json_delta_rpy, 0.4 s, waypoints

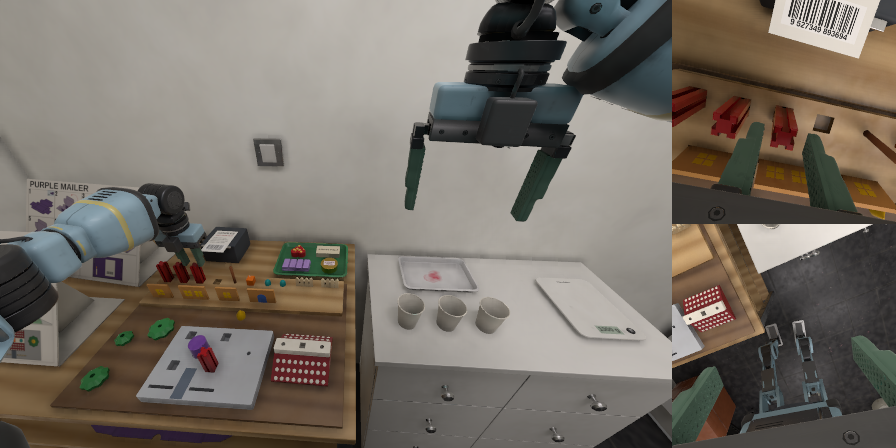R 426 -73 441, 0 0 -100, 0 -100 0, 110. L 584 531 104, 9 1 -100, 15 -99 0, 34. Base. Camera 143 19 578, 82 18 -54, 21 -98 0

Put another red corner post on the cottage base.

{"right": {"position": {"x": 0.0, "y": 0.0, "z": 0.1}}, "left": {"position": {"x": 0.6, "y": -0.2, "z": -21.1}, "rotation": {"roll": 0.1, "pitch": -0.5, "yaw": 0.0}}, "base": {"forward": -0.1, "left": 0.1, "turn_left": 0.0}}
